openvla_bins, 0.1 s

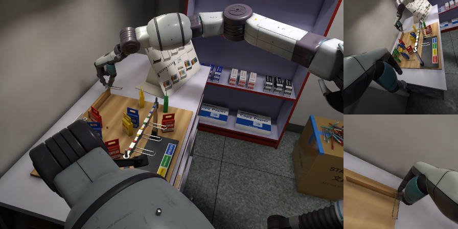R -303 -149 1254, -7 80 60, -92 -28 27, 0, tips 21 44 153, 24 71 155, 9 54 81. L -175 164 597, -8 79 60, 34 59 -73, 11, tips 21 -36 153, 23 -81 155, 9 -54 93. Base. Camera 756, 8 -79 -60

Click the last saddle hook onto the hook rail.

135 121 112 125 130 123 0 128 128 128 128 128 128 128 128 128 128 128 128 128 128 128 25 128 128 128 128 128 128 128 128 128 128 128 128
